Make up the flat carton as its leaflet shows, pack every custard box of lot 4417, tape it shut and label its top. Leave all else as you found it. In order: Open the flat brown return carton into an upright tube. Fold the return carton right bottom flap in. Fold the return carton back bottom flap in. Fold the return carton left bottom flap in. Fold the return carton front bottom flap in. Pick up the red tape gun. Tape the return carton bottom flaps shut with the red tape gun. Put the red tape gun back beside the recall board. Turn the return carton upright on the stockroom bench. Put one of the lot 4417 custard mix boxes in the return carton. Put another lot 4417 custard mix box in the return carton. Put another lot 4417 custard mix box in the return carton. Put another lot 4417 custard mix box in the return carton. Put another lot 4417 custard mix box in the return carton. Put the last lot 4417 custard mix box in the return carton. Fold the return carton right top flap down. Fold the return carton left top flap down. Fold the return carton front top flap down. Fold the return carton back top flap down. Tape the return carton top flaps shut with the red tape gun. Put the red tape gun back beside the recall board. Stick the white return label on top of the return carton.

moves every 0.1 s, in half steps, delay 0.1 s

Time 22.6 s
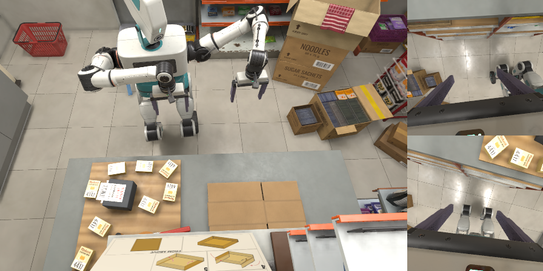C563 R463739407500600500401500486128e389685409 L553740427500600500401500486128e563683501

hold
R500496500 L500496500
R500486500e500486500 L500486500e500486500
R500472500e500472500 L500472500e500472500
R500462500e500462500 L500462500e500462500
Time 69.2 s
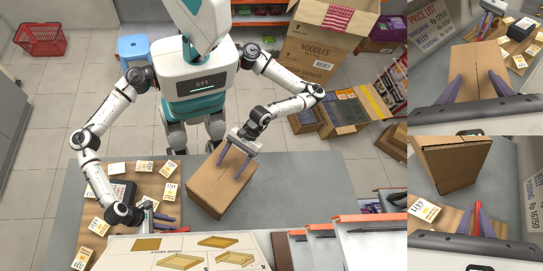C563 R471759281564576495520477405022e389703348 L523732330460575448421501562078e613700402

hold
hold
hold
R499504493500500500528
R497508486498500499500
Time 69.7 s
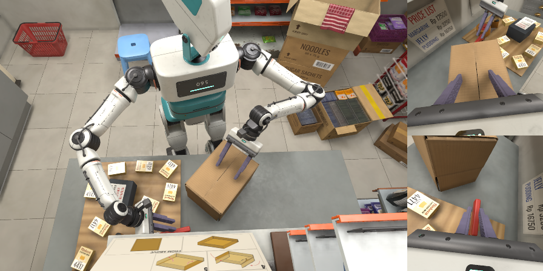C563 R470759280564577494520475405022e389703348 L523732330460575448421501562078e613700402

R496508483
R496510483
R499520487
R501532492504500502500
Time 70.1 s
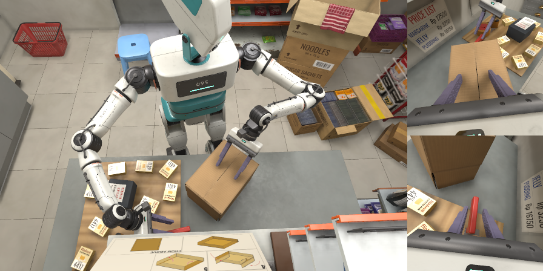C563 R469761277564576493520475405050e391704347 L523732330460575448421501562078e613700402

R501538492508500501500
R503540493512500503500
R501538492515500505500
R501534494515500505500
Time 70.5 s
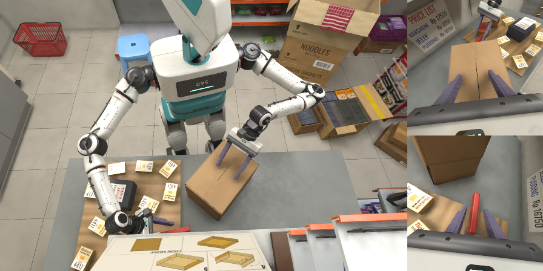C563 R470769275563577499521482404050e399708344 L523732330460575448421501562078e613700402

R501530498515500505500
R500524500514500504500
hold
R501504498
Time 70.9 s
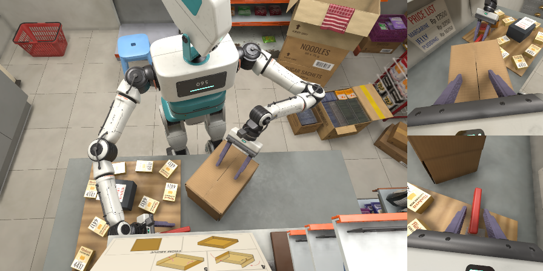C563 R470774275562578508521493403050e406709340 L523732330460575448421500562078e613700402

hold
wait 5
R501502498500500500460
R500502500500500500460
R500502500502500501460
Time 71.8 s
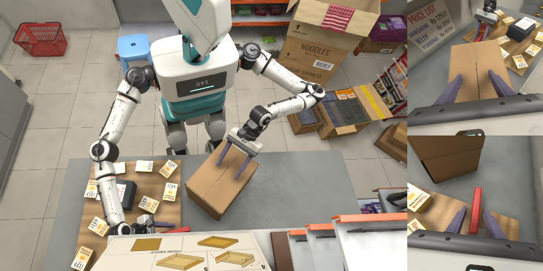C563 R470775275561579507521492403050e406709341 L523732330460575448421500562078e613700402

R499502497502500501460
R501502498500500500475
hold
R499488502492500499500
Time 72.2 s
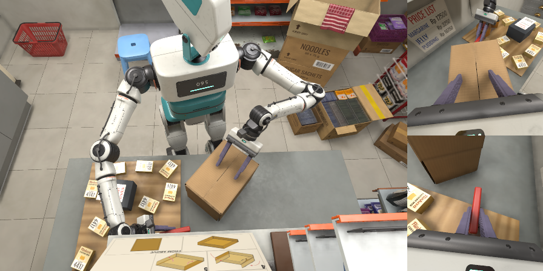C563 R470775275561579508521493402022e406709340 L523732330460575448421500562078e613700402

R499464506478500495500e429486528
R498440510466500492500e406476542
R501428522473504482500e409480550
R506422531483508469500
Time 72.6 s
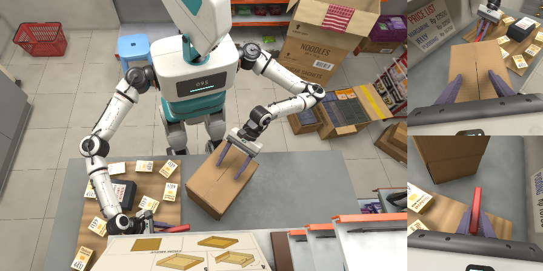C563 R470766277565575494520476405022e389706349 L524732329460575448421500562078e613700402

R514422534489510460500
R520418530490510457500
R523414527491510455500
R525410524492510457500
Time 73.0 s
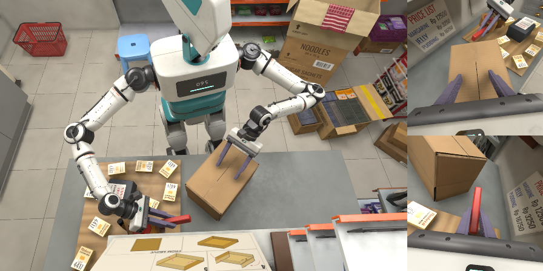C563 R473748284584551482502464407022e376706361 L524732329460575448421500562078e613700402

R524408519492510457500
R526406516492510457500
R527404514493512456500e489532530
R526402511493512456500e503556528
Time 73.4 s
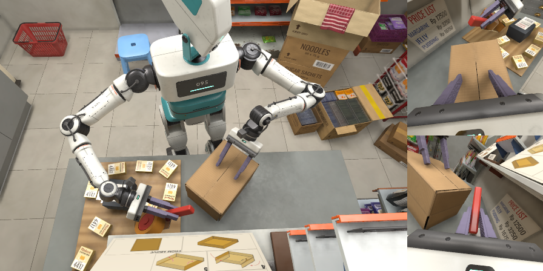C563 R479725289595514471479462410022e372710369 L524732329460575448421500562078e613700402

R525402509493510456500e517576527
R524398504493510456500e534590521
R525398502491512455500e553600519
R524402500491512455500e573604517
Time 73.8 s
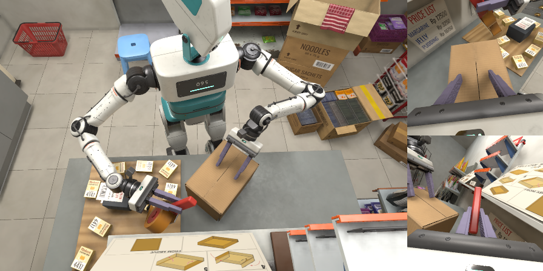C563 R484707290592485464461467414022e379729374 L524732329460575448421500562078e613700402

R523406497493512456500e594602510
R526408496493512456500e611594506
R528414495493512456500e629584504
R534420493492512457500e641566502
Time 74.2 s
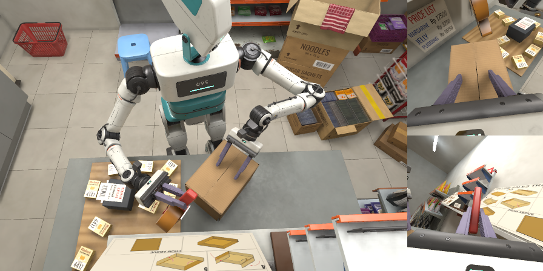C563 R490686290578453458444478420022e403750375 L524732329460575448421500562078e613700402

R524446495495508472500e600536502
R512478498498502488500e539512500
Re503502499
hold
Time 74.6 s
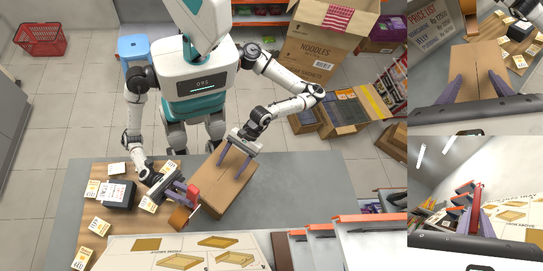C563 R493677289566439456437487423022e416755375 L524732329460575448421500562078e613700402

hold
R502500501497500501500
R500508500500500500500
R502530501503500497500 L499516502503502497500
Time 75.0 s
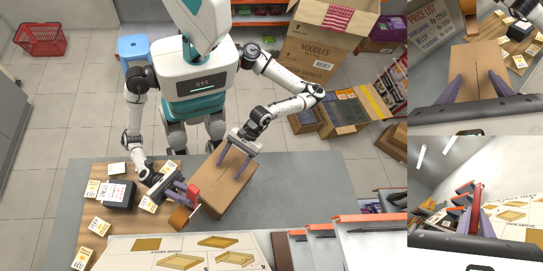C563 R493678289566439456437487423022e416755376 L524732329460575448421500562078e613700402

R504548502507500494500 L499516502503504497500
R502556501508500492500
R507550505507500494500e528520541
R516530518e519514532
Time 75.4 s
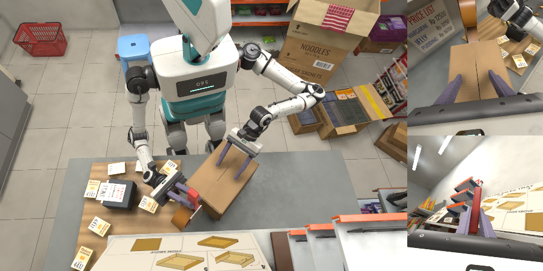C563 R494689290563439453437494423022e423760385 L523732329459575449422501563079e613700402

R522512525501500498500e511510524
R519500521
R515490515497500501500
R512470512500498500500
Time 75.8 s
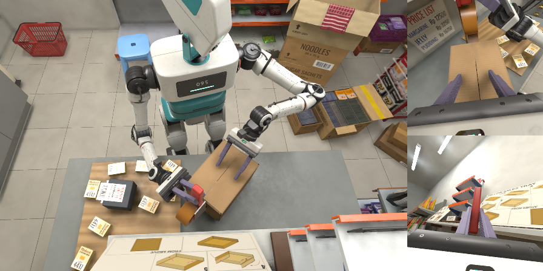C563 R498690294564439453436492424022e424761388 L523732329459575449422501563079e613700402

R510452511500498500500
R511444514498498499500
R516446518495498502500
R520456524494498504500
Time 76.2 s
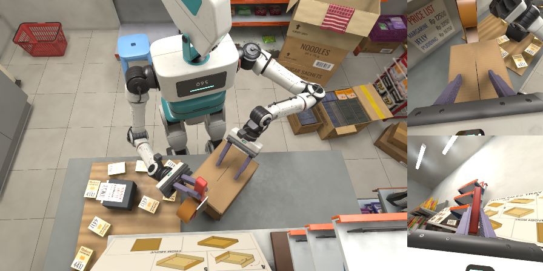C563 R500680297566439456437486424022e419758381 L523732329459575449422501563079e613700402

R529468534490500509500
R540478548484498513500e477486482
R551490559481498514500e482490486
R559502571481500514500e489496495
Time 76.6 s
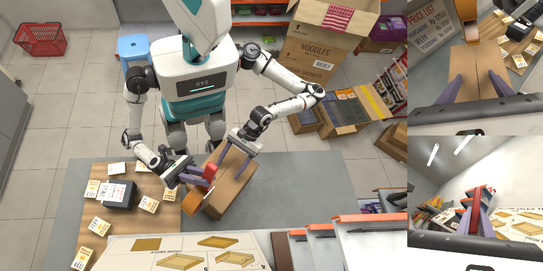C563 R508675307573441464439469427022e414755376 L523732329459575449422501563079e613700402

R565508581486498511500e496500500 L501518503
R565514576492498509500e498500499 L501518503503502499500
R556516566489500510500 L501508503
R542516549492498508500 L500490504
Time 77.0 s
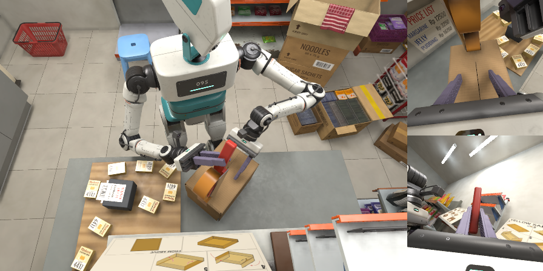C563 R521677323578444471442455432022e413753374 L523732330458575449422500563079e613700403

R532514536495498507500 L517474501506502501500
R529512530496500505500 L559470491511502514500
R527514529496500505500 L595484482517500527500
R530516532495500507500 L607504483521498537500
